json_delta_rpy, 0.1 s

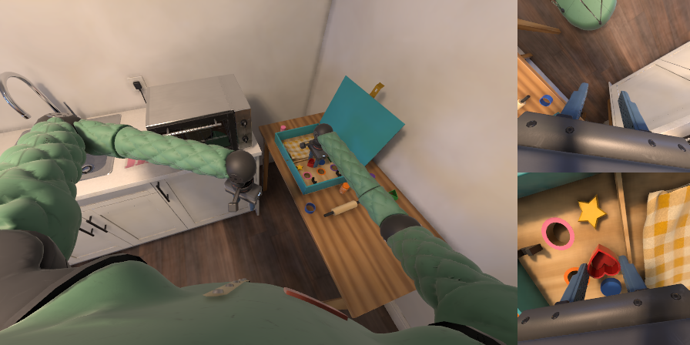R 865 -157 57, 0 0 -100, 88 48 0, 49. L 442 121 263, 0 0 -100, 30 96 0, 50. Base. Camera 138 15 871, 59 11 -80, 18 -98 0

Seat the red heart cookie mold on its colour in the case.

{"right": {"position": {"x": -0.1, "y": -0.2, "z": -1.6}, "grip": 0.35}}
